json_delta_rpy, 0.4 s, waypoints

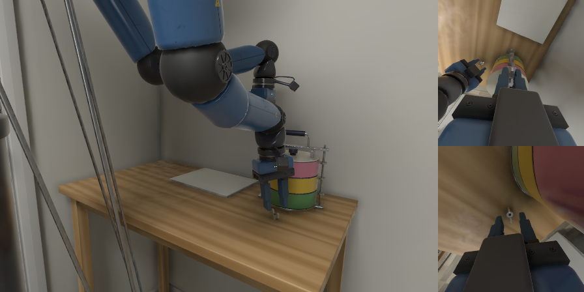R 473 -73 45, 13 -5 -99, 92 -36 14, 36. L 553 66 220, 0 0 -100, 90 43 0, 15. Base. Camera -35 -505 317, 58 79 -19, 81 -59 2

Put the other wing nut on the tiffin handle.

{"right": {"position": {"x": 0.2, "y": 0.0, "z": 0.7}, "rotation": {"roll": 0.0, "pitch": 0.0, "yaw": 0.1}}, "left": {"position": {"x": 8.9, "y": -11.5, "z": -10.0}, "rotation": {"roll": -0.2, "pitch": -0.2, "yaw": 0.2}, "grip": 0.00}, "base": {"forward": -0.4, "left": 0.5, "turn_left": 0.0}}
